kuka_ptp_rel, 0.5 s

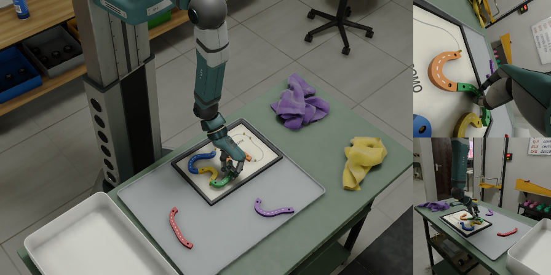R joints 12 85 101 -50 -31, 523 -103 34, 11 -34 -93, 98 21 4, 3, tips 16 34 124, 15 60 126, 7 45 66. Torso joints 962. Camera 1116 -916 1379, -42 50 -76, 75 66 1

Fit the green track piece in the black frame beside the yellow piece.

PTP_REL {A1 0.05, A2 -1.90, A3 1.92, A4 -0.03, A5 -0.04}
GRIP(0.0)
